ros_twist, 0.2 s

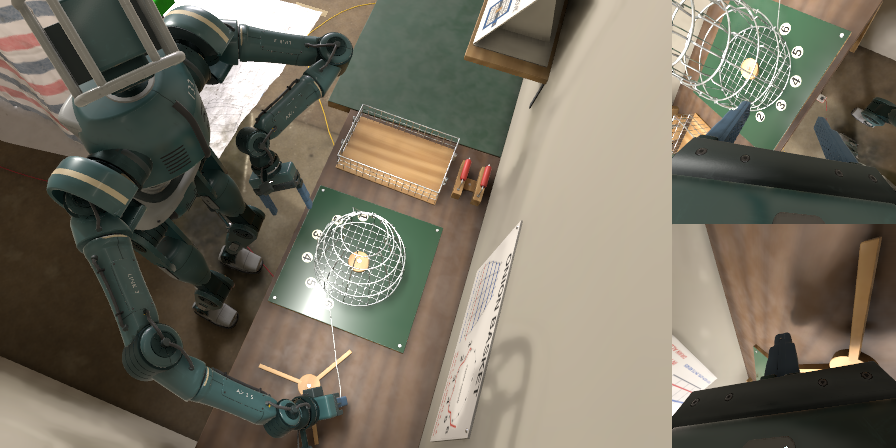R 626 -362 47, 50 42 -75, -67 -36 -65, 0. L 344 23 167, 48 -20 -85, -86 -31 -42, 90. Base. Camera 618 -482 1297, -12 40 -91, 94 35 3

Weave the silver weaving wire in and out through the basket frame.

right_twist: {linear: {x: 0.020, y: -0.041, z: 0.003}, angular: {x: -0.07, y: -0.01, z: -0.05}}
right_gripper: {position: 0.000}
left_twist: {linear: {x: 0.000, y: 0.000, z: 0.000}, angular: {x: 0.00, y: 0.00, z: 0.00}}
left_gripper: {position: 0.090}
cmd_vel: {linear: {x: 0.000, y: 0.000}, angular: {z: 0.00}}
